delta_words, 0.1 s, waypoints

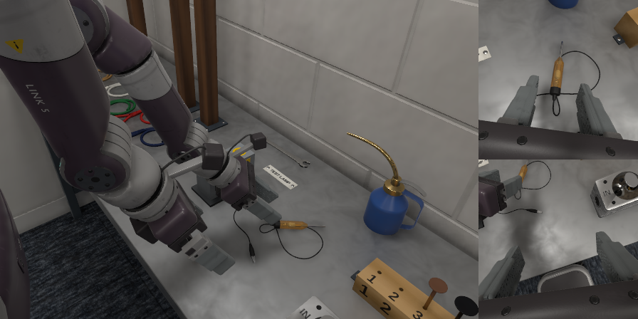R -41 428 361, 44 86 24, 48 0 -88, 94. L 73 553 549, 71 71 2, 3 0 -100, 50. Camera 620, 1 62 79, 100 -1 0

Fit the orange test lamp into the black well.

R right 1 L right 0
